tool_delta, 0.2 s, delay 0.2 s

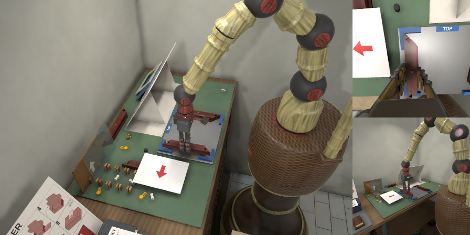R 18 966 837, 3 100 -1, 27 0 96, 31. Base. Camera 1035, -2 69 72, 100 3 0

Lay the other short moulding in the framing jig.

R500501505500500501469 B500500500
